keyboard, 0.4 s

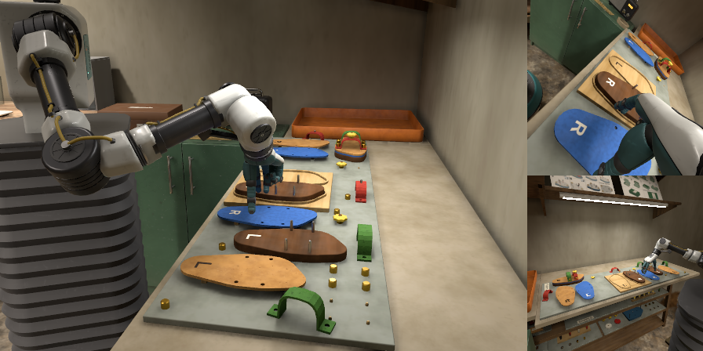R -17 364 899, 0 100 2, 19 -2 98, 96, tips 15 -13 123, 24 105 124, 6 106 125, -10 41 65, -21 39 60. Base. Camera 429, 0 33 94, 100 1 0

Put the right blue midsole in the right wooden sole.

> a1 f2 s5
